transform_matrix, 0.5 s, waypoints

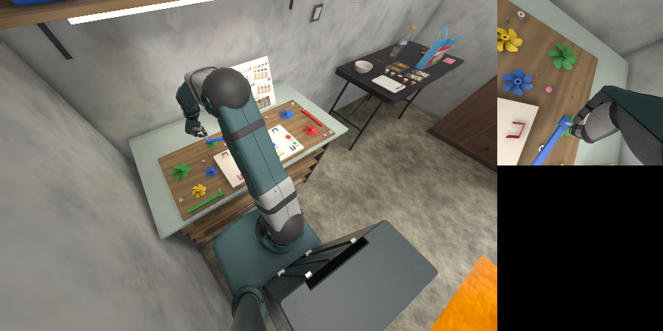R 620 45 140, -5 -54 -84, 42 75 -50, 0, tips 15 36 124, 17 55 125, 7 44 67. Base. Camera 1 138 752, 48 -27 -84, -49 -87 0
matrix: -0.904 0.425 -0.046 0.620 0.382 0.754 -0.535 0.045 -0.193 -0.501 -0.843 0.140; gripper: 0.000; thumb: 0.015 0.036 0.124; index: 0.017 0.055 0.125; middle: 0.007 0.044 0.067
base: 0.000 0.000 0.000

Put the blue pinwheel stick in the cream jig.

matrix: -0.612 0.757 -0.229 0.586 0.759 0.479 -0.442 -0.150 -0.224 -0.444 -0.867 0.149; thumb: 0.016 0.041 0.122; index: 0.017 0.051 0.124; middle: 0.007 0.044 0.066
